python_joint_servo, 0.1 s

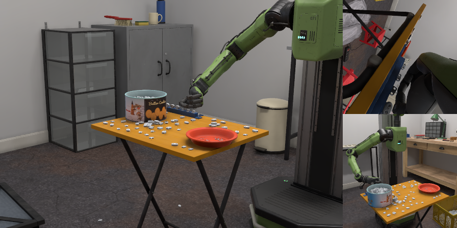R joints -33 58 94 39 -41, 428 -370 39, 99 -3 -12, 3 100 -2, 0, tips 17 39 106, 19 51 108, 6 44 68, -10 41 60. Torso joints 481. Base. Camera 1630 945 444, -64 -73 -24, -76 66 1
arm.servo_j([-0.575, 1.018, 1.637, 0.677, -0.712])
arm.gripper.move(0.000)
arm.move_thumb(0.017, 0.039, 0.106)
arm.move_index(0.019, 0.051, 0.108)
arm.move_middle(0.006, 0.044, 0.068)
arm.move_ring(-0.010, 0.041, 0.060)
torso.move(0.481)
base.move(0.000, 0.000, 0.000)

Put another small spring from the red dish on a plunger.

arm.servo_j([-0.577, 1.017, 1.639, 0.676, -0.714])
arm.move_thumb(0.017, 0.042, 0.105)
arm.move_index(0.020, 0.049, 0.107)
arm.move_middle(0.006, 0.044, 0.067)
